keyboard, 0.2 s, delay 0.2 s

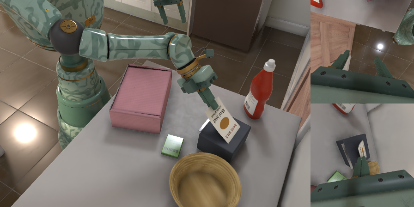R 176 626 560, 56 72 -42, 56 -70 -44, 0. L 79 609 1005, 32 93 -18, -82 36 45, 75. Base. Camera 781, 0 74 67, 100 0 0

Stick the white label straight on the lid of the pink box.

R> a1 r18 w1
